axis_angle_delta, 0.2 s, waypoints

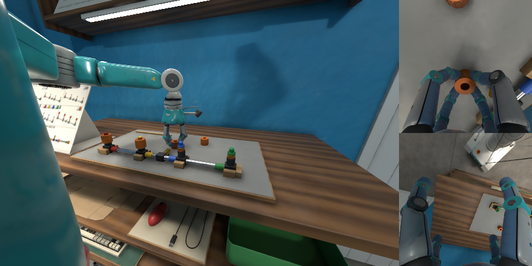R 418 -21 360, 0 0 -100, 0 100 0, 126, tips 0 -73 123, 72 0 123, 0 72 123, -72 0 123. L 389 467 39, 0 1 -100, 23 -97 -1, 25, tips 0 18 123, 19 0 123, 0 -20 123, -19 0 122. Base. Head 47 19. Camera 141 68 234, 64 69 -33, 73 -68 0

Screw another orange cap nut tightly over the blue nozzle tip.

right position: 0.0 0.0 0.0
left position: 0.0 -0.1 1.7; rotation: 0.49 0.10 -0.87 0.2; gripper: 0.9; thumb: 0.0 -2.2 -1.2; index: -3.0 0.0 -1.9; middle: 0.0 3.2 -2.1; ring: 2.8 0.0 -1.8
base: -0.1 0.0 0.0
head: -0.2 0.1
